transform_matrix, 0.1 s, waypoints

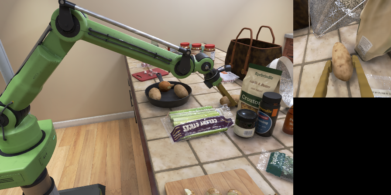R 1079 -66 33, 60 0 -80, 1 -100 0, 62. Camera 579 -809 492, 11 88 -46, 98 -16 -8
matrix: 0.801 0.008 0.599 1.079 0.007 -1.000 0.003 -0.066 0.599 0.002 -0.801 0.033; gripper: 0.062

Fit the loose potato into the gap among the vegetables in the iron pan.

matrix: 0.799 0.013 0.601 1.069 0.011 -1.000 0.007 -0.064 0.601 0.001 -0.799 0.067; gripper: 0.053
